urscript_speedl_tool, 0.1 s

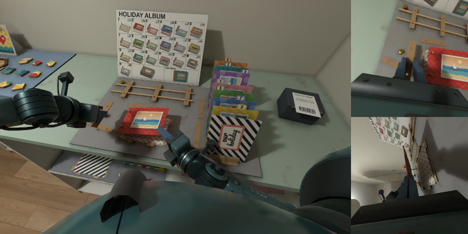R -45 399 290, -62 13 78, 17 98 -3, 1. L -256 383 354, 12 77 63, 98 0 -19, 20. Base. Head -14 49. Camera 470, 0 75 66, 100 0 0

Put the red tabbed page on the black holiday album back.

speedl(in_tool([-0.011, 0.016, 0.010, -0.25, 0.00, -0.19]), a=5) # right
rq_move(254) # right
speedl(in_tool([0.001, 0.009, 0.001, 0.00, 0.00, 0.00]), a=5) # left
rq_move(254) # left
set_base([0.000, 0.000, 0.00])
set_head([0.00, 0.00])
